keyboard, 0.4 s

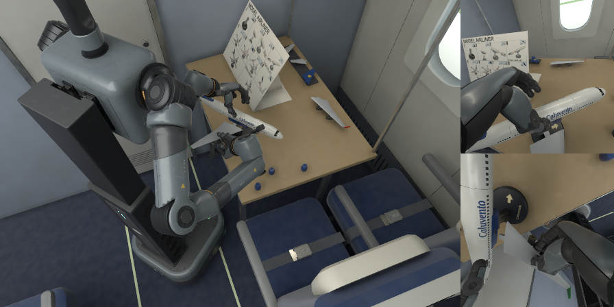R -94 955 705, -62 15 77, 4 99 -16, 0, tips 16 42 122, 24 57 124, 6 57 124, -14 43 57. L -18 894 792, 35 91 -22, -56 1 -83, 57, tips 17 -9 124, 27 -83 124, 6 -84 124, -13 -40 67. Base. Camera 1939, -5 84 55, 100 6 0

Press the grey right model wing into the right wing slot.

R> d4 f3 w5 k1 e2 l1 L> d4 f21 s1
